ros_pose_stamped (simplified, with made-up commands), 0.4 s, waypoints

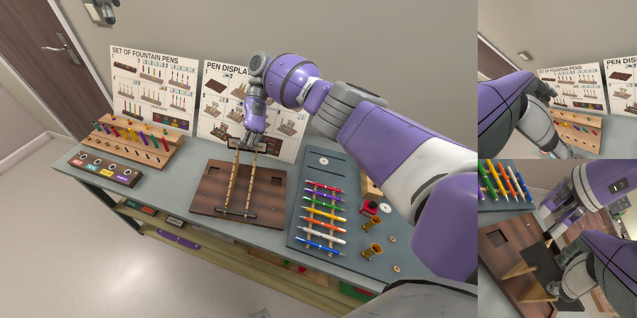R 498 -210 153, 10 31 -95, -95 31 0, 10, tips 16 36 124, 22 62 125, 5 59 125, -12 57 121. L 574 32 504, 0 0 -100, -100 0 0, 96, tips 15 12 123, 21 -106 124, 4 -106 125, -13 -107 122. Base. Head -21 50. Camera 100 -28 590, 60 -23 -77, -36 -93 0
right_pose: {position: {x: 0.4982, y: -0.2101, z: 0.1525}, orientation: {x: -0.581, y: 0.797, z: 0.097, w: 0.132}}
right_gripper: {position: 0.0100}
right_thumb: {thumb_x: 0.0165, thumb_y: 0.0356, thumb_z: 0.1240}
right_index: {index_x: 0.0221, index_y: 0.0622, index_z: 0.1253}
right_middle: {middle_x: 0.0048, middle_y: 0.0590, middle_z: 0.1249}
right_ring: {ring_x: -0.0125, ring_y: 0.0566, ring_z: 0.1210}
left_pose: {position: {x: 0.5740, y: 0.0317, z: 0.5044}, orientation: {x: 0.707, y: -0.707, z: 0.001, w: 0.001}}
left_gripper: {position: 0.0960}
left_thumb: {thumb_x: 0.0151, thumb_y: 0.0120, thumb_z: 0.1231}
left_index: {index_x: 0.0211, index_y: -0.1057, index_z: 0.1242}
left_middle: {middle_x: 0.0040, middle_y: -0.1062, middle_z: 0.1253}
left_ring: {ring_x: -0.0125, ring_y: -0.1069, ring_z: 0.1215}
base: {forward: 0.0000, left: 0.0000, turn_left: 0.000}
head: {pan: -0.367, tilt: 0.873}

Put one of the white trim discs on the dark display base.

right_pose: {position: {x: 0.4976, y: -0.2098, z: 0.1573}, orientation: {x: -0.581, y: 0.797, z: 0.097, w: 0.132}}
right_gripper: {position: 0.0162}
right_thumb: {thumb_x: 0.0161, thumb_y: 0.0315, thumb_z: 0.1240}
right_index: {index_x: 0.0211, index_y: 0.0622, index_z: 0.1253}
right_middle: {middle_x: 0.0038, middle_y: 0.0622, middle_z: 0.1249}
right_ring: {ring_x: -0.0125, ring_y: 0.0625, ring_z: 0.1210}
left_pose: {position: {x: 0.5739, y: 0.0318, z: 0.5045}, orientation: {x: 0.707, y: -0.707, z: 0.002, w: 0.001}}
base: {forward: -0.0001, left: 0.0001, turn_left: 0.000}
head: {pan: -0.366, tilt: 0.871}
